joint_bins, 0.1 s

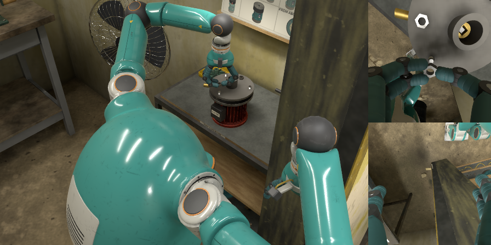R joints -47 97 115 134 -42 114 147, 182 -344 301, 0 0 -100, 0 100 0, 126, tips 0 -75 146, 12 74 147, -12 74 147. L joints 114 84 -77 119 -69 92 22, 409 244 196, -1 1 -100, 79 -61 -1, 8, tips 0 16 129, 12 -10 131, -12 -8 131. Torso joints 440. Base. Camera -272 -660 1024, 38 64 -66, 85 -53 -3

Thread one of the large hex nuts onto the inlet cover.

128 128 128 128 128 128 128 255 128 128 128 128 128 128 128 128 128 126 128 127 130 126 125 129 0 128 128 128 128 128 128 128 128 128 128 128 128 128
